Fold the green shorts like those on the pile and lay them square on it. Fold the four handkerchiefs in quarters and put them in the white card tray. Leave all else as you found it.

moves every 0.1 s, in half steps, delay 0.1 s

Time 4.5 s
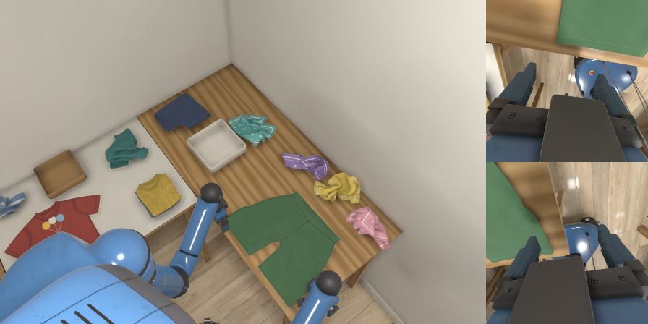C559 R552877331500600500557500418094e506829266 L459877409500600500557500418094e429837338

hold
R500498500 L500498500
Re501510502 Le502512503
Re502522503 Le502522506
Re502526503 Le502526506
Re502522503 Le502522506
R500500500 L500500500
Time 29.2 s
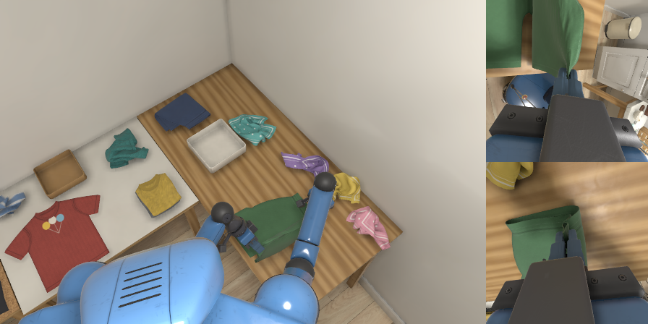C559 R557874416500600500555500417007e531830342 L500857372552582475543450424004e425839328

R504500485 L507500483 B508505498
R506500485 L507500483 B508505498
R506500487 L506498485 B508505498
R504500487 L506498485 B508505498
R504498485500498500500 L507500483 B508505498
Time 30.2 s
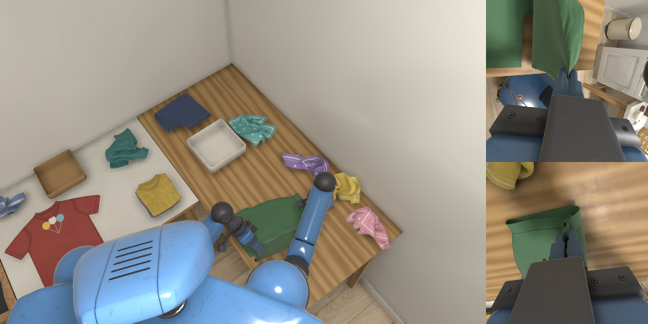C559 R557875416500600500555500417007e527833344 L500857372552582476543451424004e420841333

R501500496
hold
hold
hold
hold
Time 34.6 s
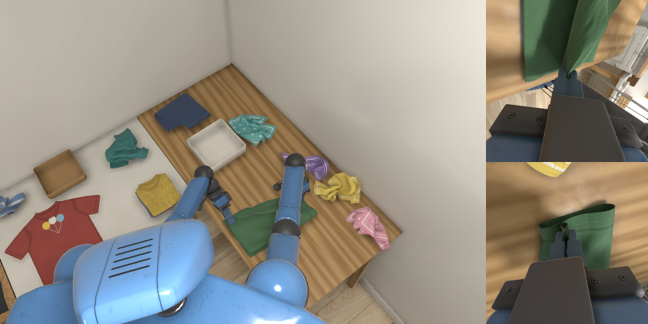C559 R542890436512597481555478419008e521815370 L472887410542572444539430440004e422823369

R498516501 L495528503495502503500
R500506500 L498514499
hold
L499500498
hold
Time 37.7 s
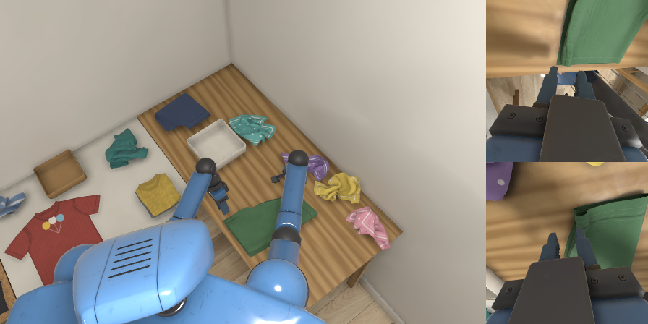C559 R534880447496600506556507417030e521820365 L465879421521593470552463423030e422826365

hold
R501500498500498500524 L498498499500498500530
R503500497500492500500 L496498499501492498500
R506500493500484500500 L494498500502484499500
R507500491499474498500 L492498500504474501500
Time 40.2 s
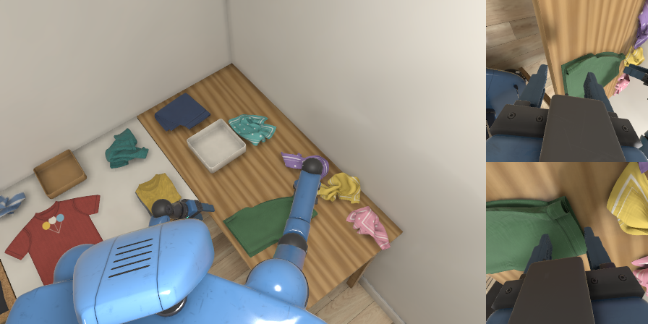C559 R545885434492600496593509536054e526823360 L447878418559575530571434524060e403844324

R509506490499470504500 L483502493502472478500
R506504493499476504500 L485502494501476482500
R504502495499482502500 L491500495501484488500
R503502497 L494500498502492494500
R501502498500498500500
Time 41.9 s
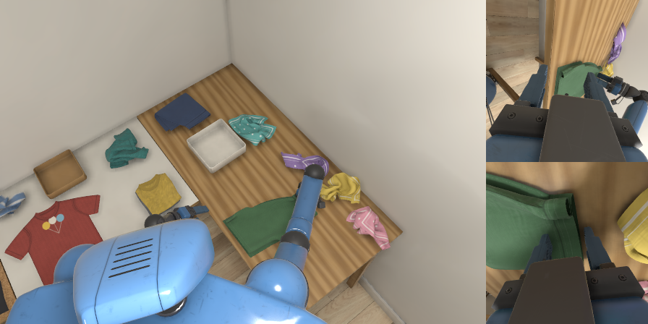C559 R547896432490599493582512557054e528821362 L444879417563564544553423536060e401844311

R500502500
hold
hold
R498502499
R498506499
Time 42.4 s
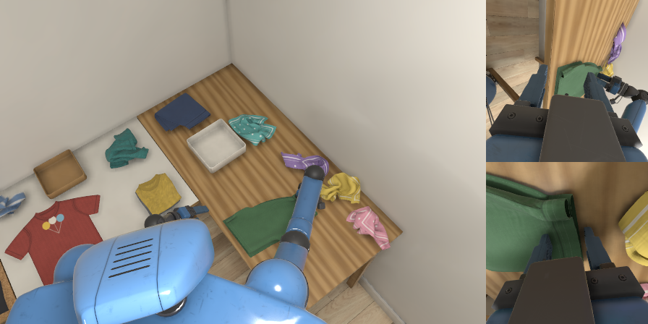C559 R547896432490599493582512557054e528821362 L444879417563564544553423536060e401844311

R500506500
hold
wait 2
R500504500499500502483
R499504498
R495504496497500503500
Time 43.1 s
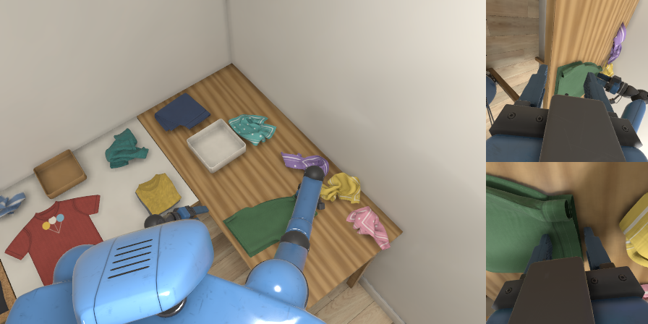C559 R546897432490599493582512557053e528821362 L443879417563564544553423536060e401844311

R491502493496500505500
R489502493497500503497
R491502493497500503500
hold
hold
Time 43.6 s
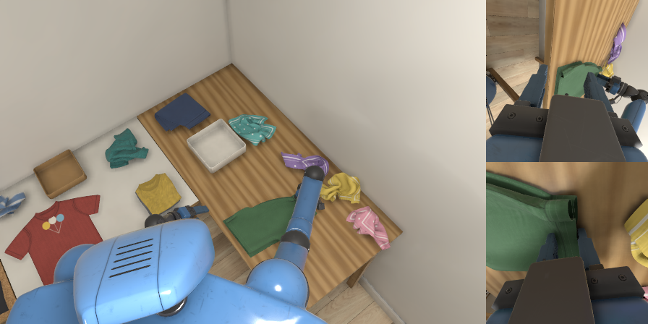C559 R545897431488599491581515556035e528821362 L444879417563564544553423536060e401844311

hold
R497502497499500502490
R495502496499500502490
R495502495498500501494
R493502494497500503500
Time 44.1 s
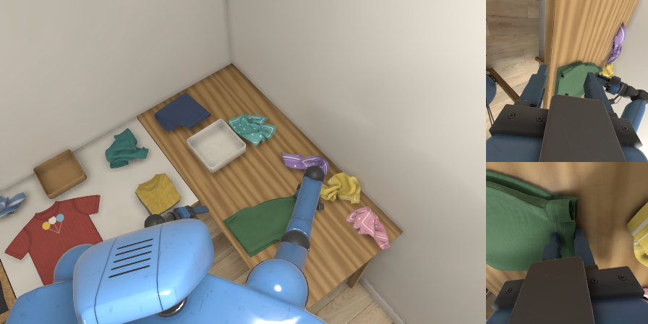C559 R544897431487599491581516556021e528821362 L444879417563564544553423536060e401844311

R493502494496500505500
R495502496
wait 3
R498502499500500500497
hold
hold
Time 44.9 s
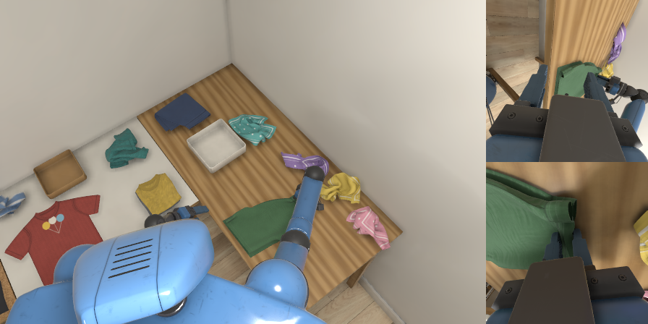C559 R543897430484598489581519556021e528821362 L444879417563564544553423536060e401844311

R499502498500500500497
hold
R500502500500500500497
hold
R501504498500500500497
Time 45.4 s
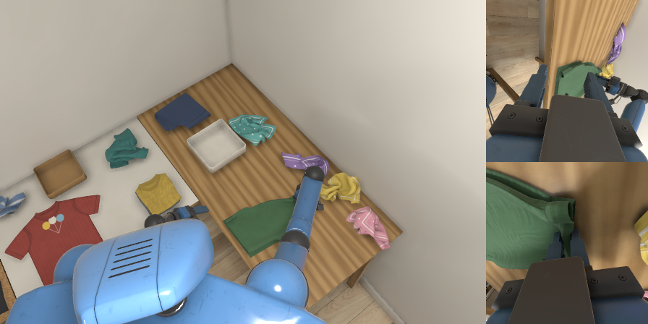C559 R543897430484598489581519556016e528821362 L444879417563564544553423536060e401844311

hold
R498502499500500500497
hold
R501504498500500500497
hold
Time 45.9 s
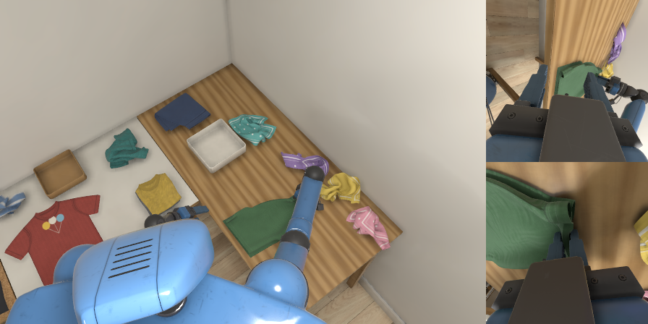C559 R543896430484598489581519556012e528821362 L444879417563564544553423536060e401844311

R501504498500500500497
hold
R499504498
R497504497
R495504496
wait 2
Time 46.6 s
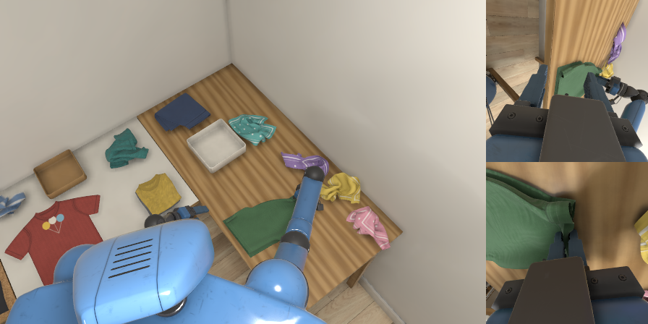C559 R543896430484598490581519556011e528821362 L444879417563564544553423536060e401844311

hold
hold
R497494495501500498500
R495484495501500496500
R493470494504500493497
R491458493507500489500
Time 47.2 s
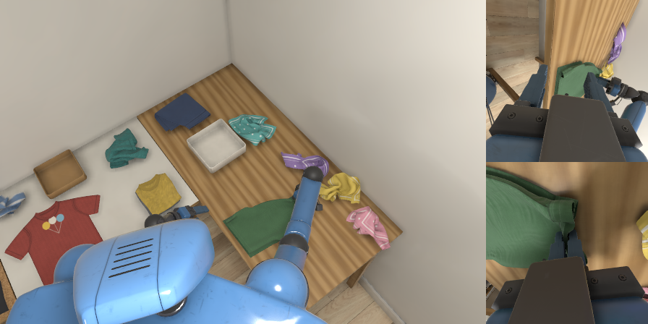C559 R542895429486598490581518556008e527823360 L444879417563564544553423536060e401845311

R490454491507500489500
R488454490507500489500
R486458490507500489500
R485460487507500489500
R481462486507500489500
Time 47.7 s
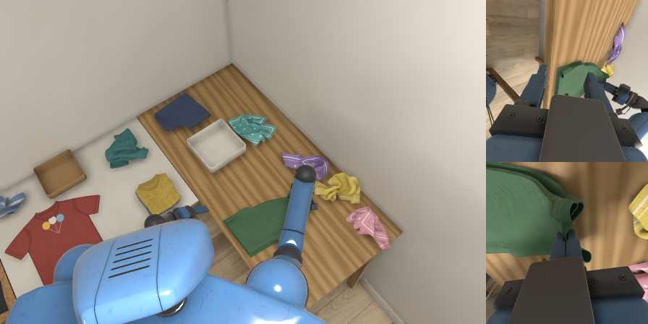C559 R539882426497600498582504557005e520831350 L444879417563564544553423536060e401844311

R480462484508500488500
R478464483508500488500
R476468481508500488500
R472472480510500486500
R472474480510500486500
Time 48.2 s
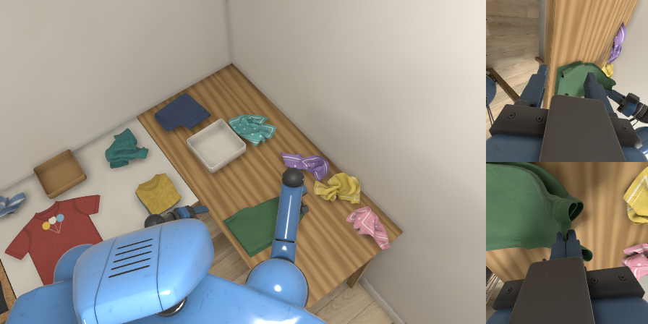C559 R533873422507600505582491557005e516835343 L444879417563564544553423536060e401844311

R470476479508500486500
R470480479508500488500
R476484481507500489500
R483488487506500493500
R491496493503500497500
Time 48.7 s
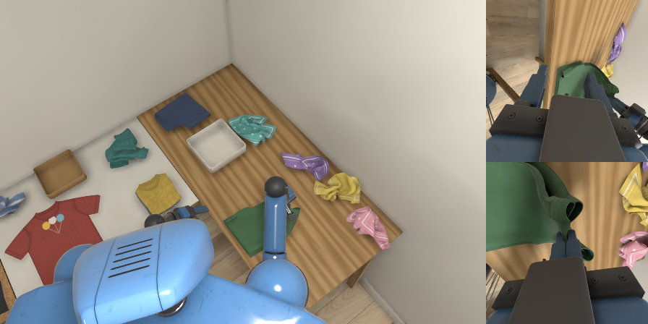C559 R525866417520597514580476555005e510839334 L444879417563564544553423536060e401844311

hold
R500500500
hold
R498498499
R493496494501500496500
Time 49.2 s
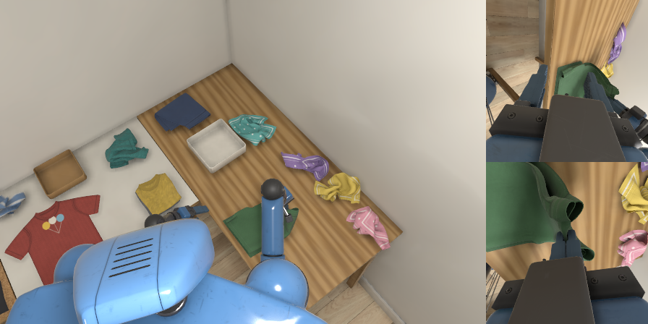C559 R524866416521597515579474555005e510840333 L444879417563564544553423536060e401844311

R486494490504500493500
R480492484507500491500
R472490480507500489500
R469492477508500488500
R469496477508500488500
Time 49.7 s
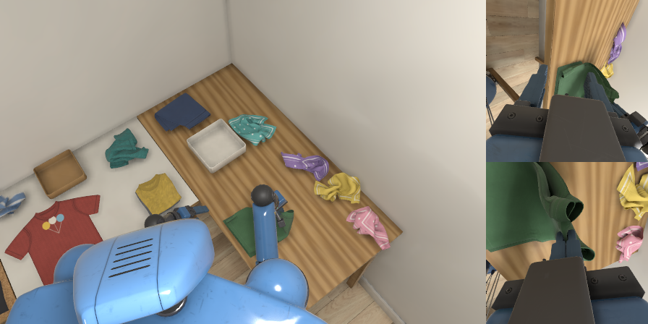C559 R519864412529594520577465553005e508841328 L444879417563564544553423536060e401844311

R470498479507500489500
R470498479507500489500
R469502477507500489500
R469504477507500489500
R470504479507500489500
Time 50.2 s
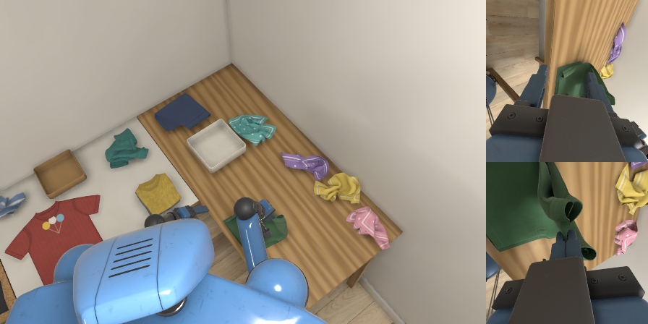C559 R510864406539588526573453550005e505843320 L444879417563564544553423536060e401844311

R470508479507500489500
R470510479507500489500
R471514477507500489500
R472516480507500491500
R474516480507500491500
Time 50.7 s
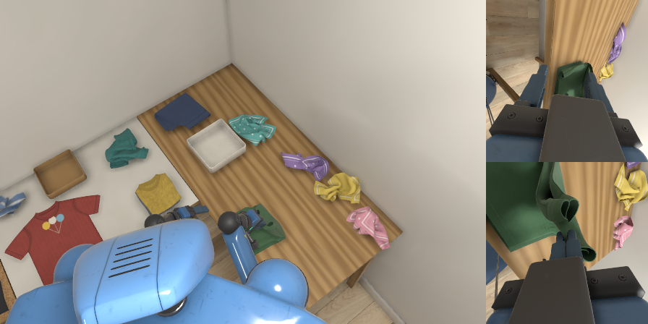C559 R502867400547582532567443547005e505844312 L444879417563564544553423536060e401844311

R480514484507500491500
R486510490505500495500
R493506494502500499500
hold
hold
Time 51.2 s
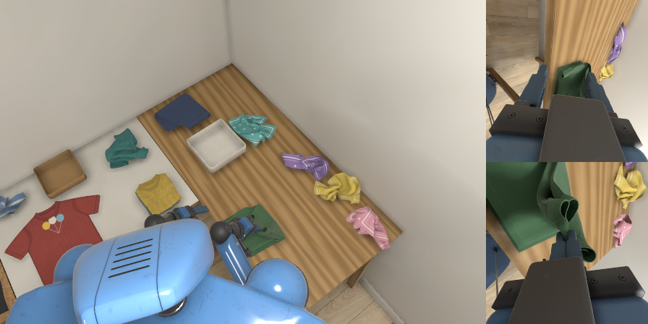C559 R498870397551578536564437544005e506844309 L444879417563564544553423536060e401844311

hold
hold
R498498499501500498500
R495504496501500496500
R489510493504500495500
R483516487506500493500
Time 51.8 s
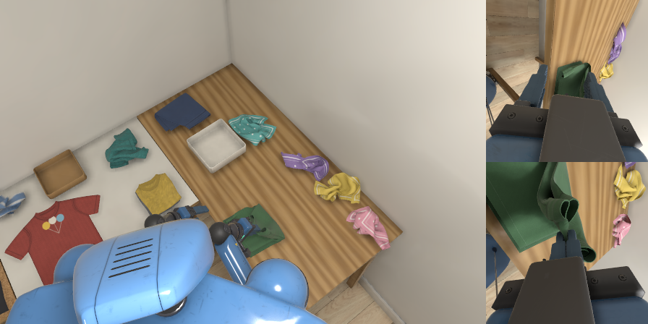C559 R497871396553577536563436544005e506844309 L444879417563564544553423536060e401844311

R478520483507500491500
R478522483507500489500
R478526483507500489500
R480528484507500491500
R483530487507500491500
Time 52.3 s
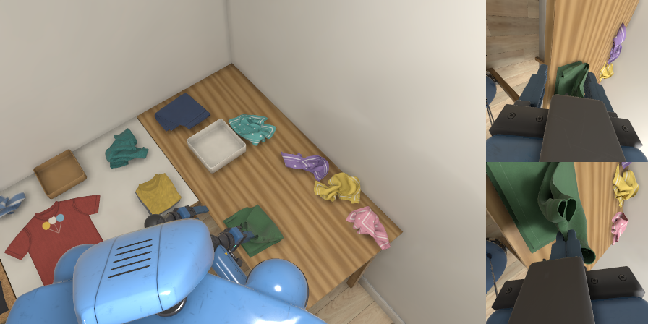C559 R491877392560569541557428539005e507844307 L444879417563564544553423536060e401844311

R485532487507500489500
R484532489507500489500
R486532490507498489500
R488532490507498489500
R491526493504500493500
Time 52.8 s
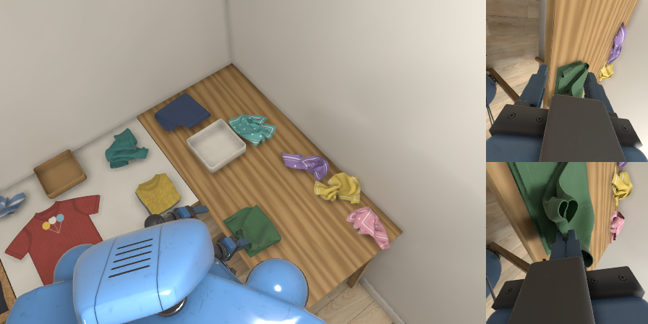C559 R487886389566559546549419534006e506844307 L444879417563564544553423536060e401844311

R495518496504500495500
R498510499
hold
hold
hold
hold
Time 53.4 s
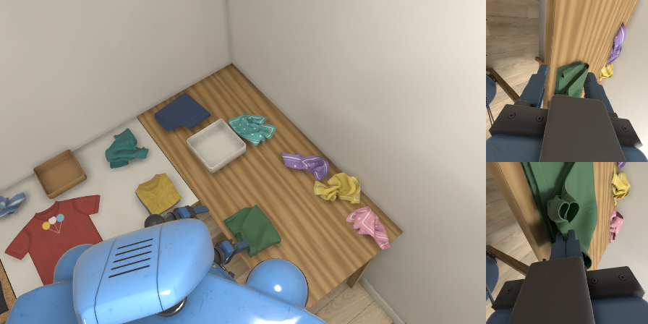C559 R486890388568556548546417532006e505844308 L444879417563564544553423536060e401844311

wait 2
R497500497503500497500
R493502494504500493500
R489502493507502489500
R488502490510502486500
R486502490510500486500
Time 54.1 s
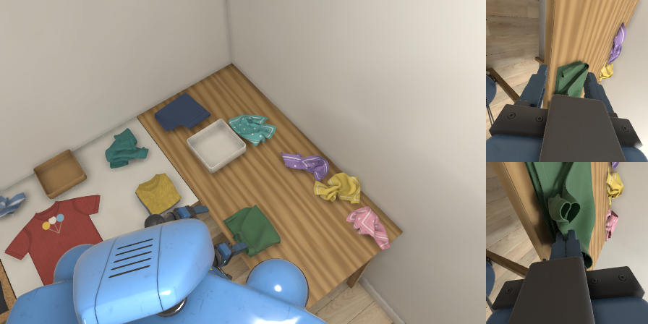C559 R484890387572548550539412527006e502844309 L444879417563564544553423536060e401844311

R486502490508500488500
R491502493505500491500
hold
hold
hold
R499498498496500505522
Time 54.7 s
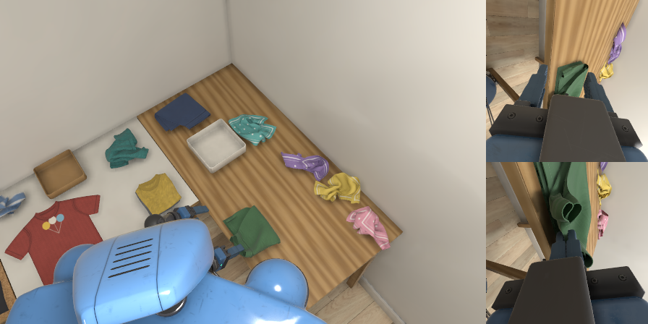C559 R482891385575541552533409524006e500844310 L444879417563564544553423536060e401844311

R497496497493500511500
hold
R497498497498500506500
R488500492492500512500
R481498486486500521500
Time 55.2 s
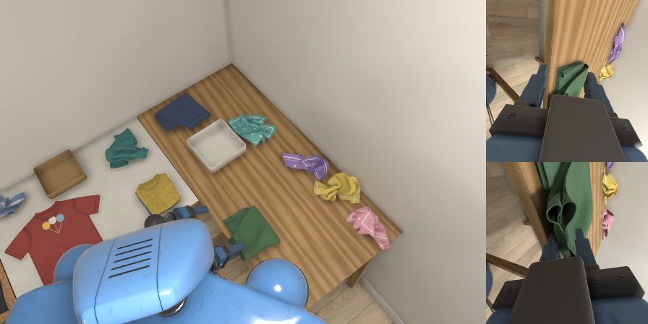C559 R481890385572547550539412527028e501844309 L444879417563564544553423536060e401844311

R480496484483500524500
R481492485480500526500
R481488485480500526500
R485486486483500524500
R492482492485500523500
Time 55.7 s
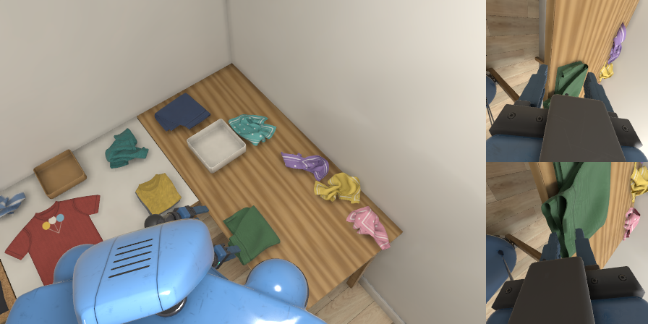C559 R476888381559570541557428540028e504844308 L444879417563564544553423536060e401844311

R497476495486500519500
R502470499489500516500
R504468499489500516500
R504468499489500516500
R504470499490502514500
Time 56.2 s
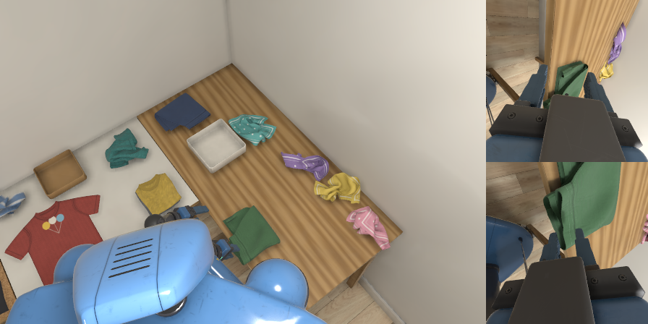C559 R475881379544584531569446548028e506844306 L444879417563564544553423536060e401844311

R504476501491502510500
R502482501493500509500
R500490500
hold
hold
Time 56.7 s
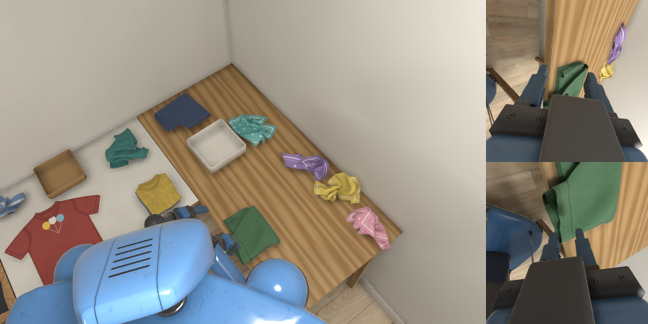C559 R476876379536590525574456551028e506844307 L444879417563564544553423536060e401844311

R510500509501506504540 L501500498500500500520
R520498518500514508540 L499500498501500498500
R528498526501522511540 L499502496501500496500
R534498534502528515540 L500504494503500497500
R539498538502532517540 L500502492503500497500
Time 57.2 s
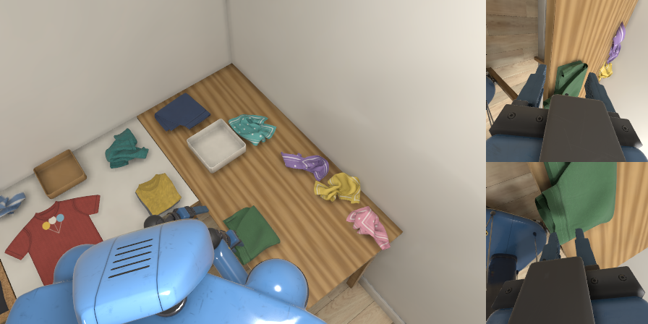C559 R480876383533592522581460543028e506844308 L443879416564563544552422536071e401844311

R539498538502532515540 L498502491503500497500
R539498538502530515540 L498502491503500497500
R539498538504530516527 L498502491501500496500
R538498535502530515500 L501504490503500497500
R536498535502532515500 L504508485504500495500
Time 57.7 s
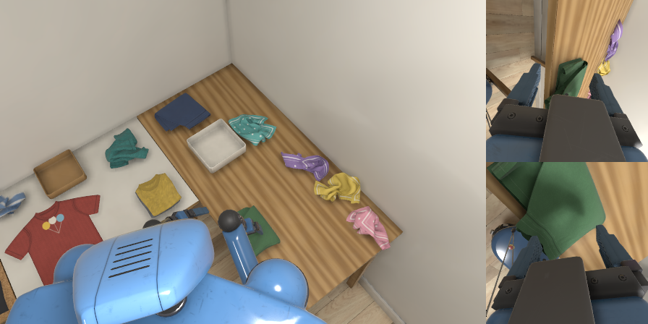C559 R491875394524596515595474516094e505844314 L443880414566560545549420534080e401844307

R535500532501532511500 L509514475504500493500
R533500532500532508500 L510518470506500493500
R531502529499534510500 L513520468507500491500
R531502529501534511500 L513518468505500491500
R531502529502532509500 L513518468504500493500
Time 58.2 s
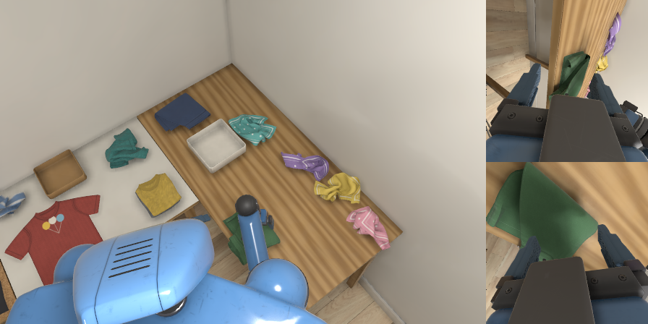C559 R500876403516598509598486484094e505842323 L446884407570553548544415530080e401843300

R531502529500534508500 L513518466506500493500
R531500531499534510500 L513520466507500491500
R531500529501532511500 L515520467507500491500
R526504526500532508500 L521518460507500491500
R521508522498534506500 L530520452505500491500
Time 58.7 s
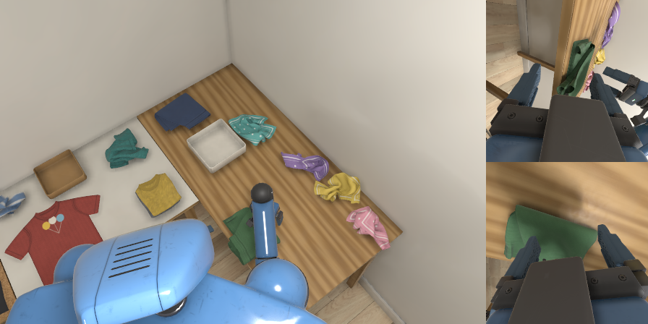C559 R510876412508600505587496451094e508840333 L450890397574544551537410525080e399841290

R520508518498534506500 L535520447505500491500
R519508515498534506500 L538518444507500491500
R517510515498534506500 L539518442507500489500
R517508515498532506500 L538520444507500489500
R513506512498526506500 L531516457506500493500
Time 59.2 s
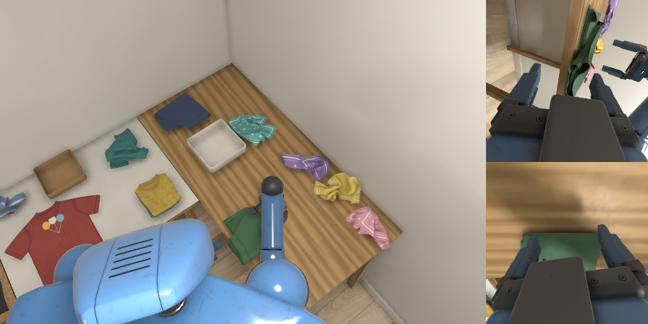C559 R515879417503600501569499427094e510838338 L459895383577535553529407520080e392839284

R509504511499520504500 L519512468504502495500
R505504505499510502500 L511506484
hold
hold
L500498500
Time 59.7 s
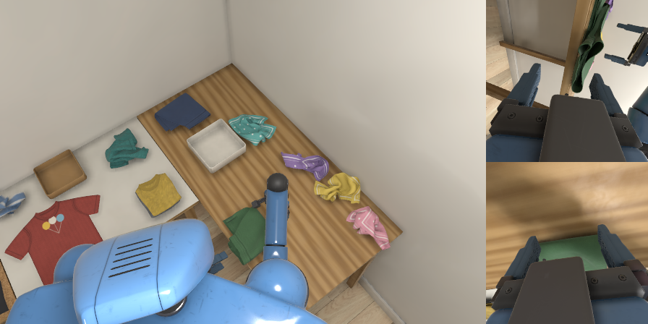C559 R517880419500600500557500418094e511837341 L464898376578531554525405517080e386838285

hold
hold
R500504500 L503498503501500498514
R499512498 L507498506503500497500
R495520496 L512498508506500493500
R493524496 L514498510507500489500
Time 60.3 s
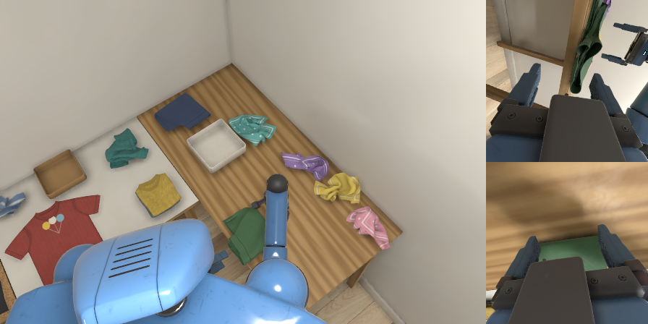C559 R517882419500600500557500418094e511837340 L465897377579528554523404516080e386838285

R493526496 L513498512507500489500
R493528494 L515498513507500489500
R495528495 L517498513507500489500
R493526494 L519496515507500489500
R493528496 L520498516507500489500
